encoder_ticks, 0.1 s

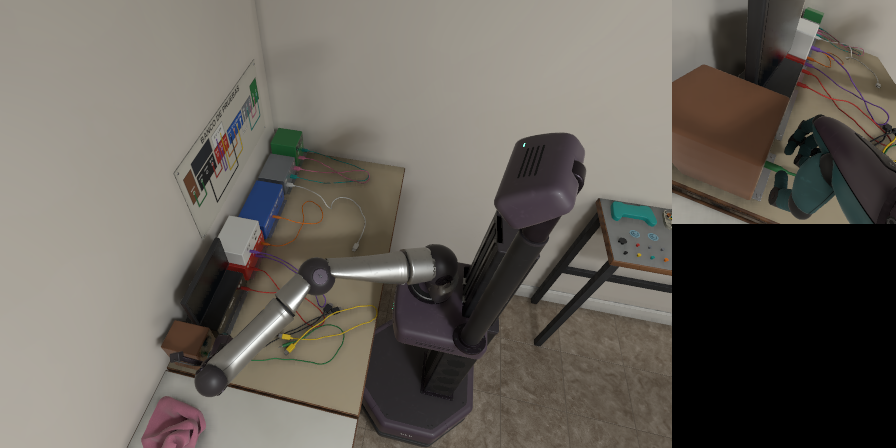R joints -26 80 57 38 -91 103 156, 636 328 59, 35 -1 -94, -3 -100 0, 12, tips 17 28 106, 17 66 108, 7 44 74, -10 41 65, -22 39 59. Torso joints 662. Base. Camera 191 681 1220, 15 -61 -78, -97 -23 0
1752,2958,2696,2484,1008,3219,3825,12,17,28,106,17,66,108,7,44,74,-10,41,65,-22,39,59,662,0,0,2048

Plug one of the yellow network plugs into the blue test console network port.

1754,2934,2696,2496,1020,3234,3820,12,17,28,106,17,67,108,7,43,73,-10,40,66,-21,39,59,661,0,0,2048
